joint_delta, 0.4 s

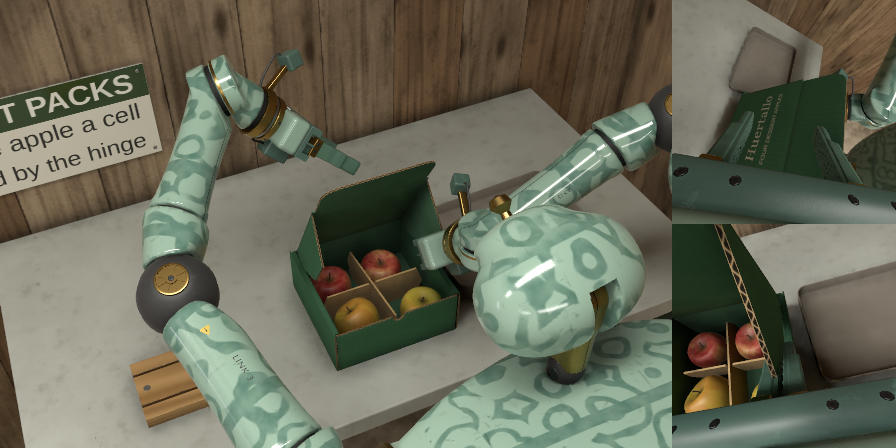R joints 133 23 -123 123 -151 82 89, 560 -88 125, 72 0 -69, 1 -100 1, 2. L joints 120 21 -85 54 -74 101 -72, 617 41 308, -13 -72 -68, -97 -7 25, 68. Torso joints 205. Base. Camera -267 382 1070, 68 -26 -69, -39 -92 -4

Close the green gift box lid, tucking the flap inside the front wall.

R499500501497506498496498 L502463495452501536450500 B500500500
